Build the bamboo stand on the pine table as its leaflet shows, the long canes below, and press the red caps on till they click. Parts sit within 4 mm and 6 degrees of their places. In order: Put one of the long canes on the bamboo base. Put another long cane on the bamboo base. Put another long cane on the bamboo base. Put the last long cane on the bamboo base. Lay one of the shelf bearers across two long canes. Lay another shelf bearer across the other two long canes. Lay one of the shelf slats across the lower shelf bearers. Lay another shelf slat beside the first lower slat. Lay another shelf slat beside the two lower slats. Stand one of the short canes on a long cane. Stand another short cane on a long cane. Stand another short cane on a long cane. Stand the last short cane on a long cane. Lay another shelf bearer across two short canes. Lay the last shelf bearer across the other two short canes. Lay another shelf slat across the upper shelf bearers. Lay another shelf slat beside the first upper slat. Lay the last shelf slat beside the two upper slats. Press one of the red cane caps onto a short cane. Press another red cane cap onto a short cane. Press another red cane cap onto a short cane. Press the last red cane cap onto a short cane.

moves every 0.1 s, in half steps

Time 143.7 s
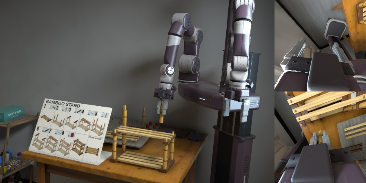C511 R535618677490598482409499542019e557497708 L607598598500600500455500589094e613479630

R555482429496462499500
R554482431498462499500
R546484440499466497500
R536488456499476497500
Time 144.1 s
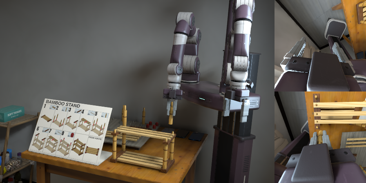C511 R546615662496598480401499517019e561496702 L607598598500600500455500589094e613479630

R519492477499486497500
R507496494
hold
hold
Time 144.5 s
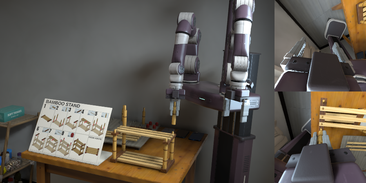C511 R548614659498598479401500511019e562496701 L607598598500600500455500589094e613479630

hold
hold
hold
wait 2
R498520499499500502500
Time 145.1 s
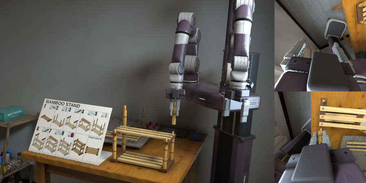C511 R548614659498598479401500511019e562496701 L607598598500600500455500589094e613479630

R499540497
R499542497499500502500
R500534500
R499526502
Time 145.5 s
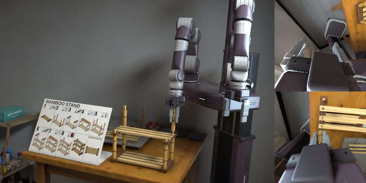C511 R548623658497598479401499510019e561503697 L607598598500600500455500589094e613479630

R500520504
R501518503
R499516502
R499508502
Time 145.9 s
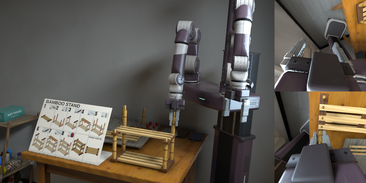C511 R548627658497598479401499510019e560507697 L607598598500600500455500589094e613479630

hold
hold
R499500502500500500521
hold
hold
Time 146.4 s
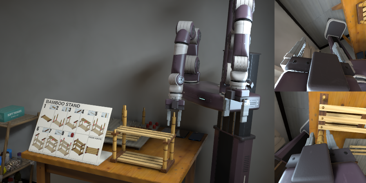C511 R548627658497598479401499510040e560507697 L607598598500600500455500589094e613479630

hold
R501496503
R502474507
R501450513
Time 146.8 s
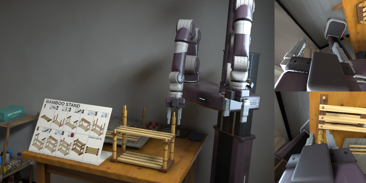C511 R548623659497598479401499511040e561505697 L607598598500600500455500589094e613479630

R502434518
R501426520
R496424526500504500500e510434536 Le499500502
R490430537502508501500e510442547 Le499500504
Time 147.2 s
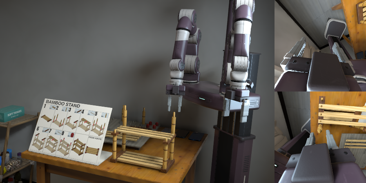C511 R548609663497598478401499512040e563492705 L607598598500600500455500589094e613479630

R474454559502518501500e507464554
R457482580500528500500e494478549 Le499500504
R446504593501534498500e485490539
R440516597503538499500e479500533
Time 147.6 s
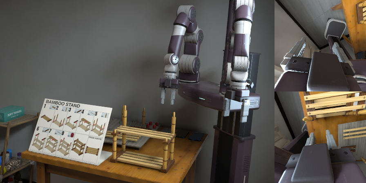C511 R540604678493598479404500529040e563486716 L607598598500600500455500589094e614480631

R441522595502538501500e481508529 Le501502503
R441524595501538503500e479512528 Le501500498
R440524597501538503500e475514527 Le500500496
R442524598504538501500e469516525 Le500500496
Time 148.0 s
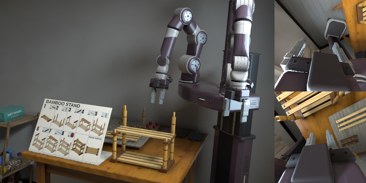C511 R526609701488597481418501557040e560489724 L607598598500600500455500589094e614480631

R442526598504538501500e462514522
R440524597504540501500
R444524599504540501500
R446524599504536501500
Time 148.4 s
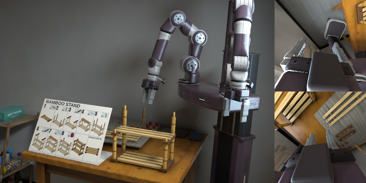C511 R514614721483598486437501578040e552493730 L607598598500600500455500589094e614480631

R447524600502536501500
R449522601502536501500
R451522601504534501500
R455522603504532501500
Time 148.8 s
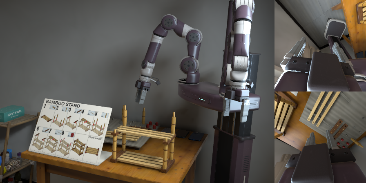C511 R504619743481598490459501591040e543498740 L607598598500600500455500589094e614480631

R457522603502532501500
R458522606502532501500
R462522606504530500500
R465522604504528500500
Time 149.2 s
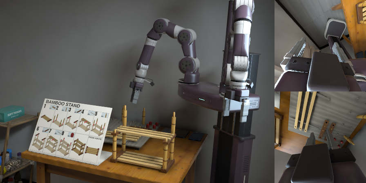C511 R495624765480598495480500598040e534504752 L607598598500600500455500589094e614480631

R466522607502528501500
R466522607502528501500
R469522606502528501500
R469520606502528501500
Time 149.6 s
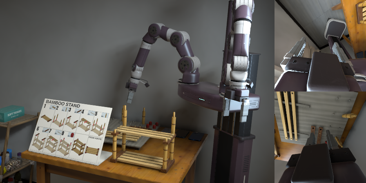C511 R488629788479598499500501600040e528511766 L607598598500600500455500589094e614480631

R468520608502528501500
R469522606502528501500
R469522606502528501500
R468520601502528501500
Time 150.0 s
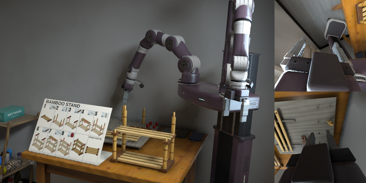C511 R481634810480598503520501598040e524521778 L607598599500600500455500589094e614480631

R474516586502524501500
R482512566504518501500
R491504535
hold
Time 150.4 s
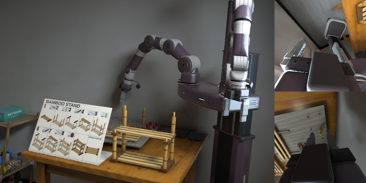C511 R478636822480598506530500595040e523529784 L607598599500600500455500589094e614480631

hold
hold
hold
hold
R500506500
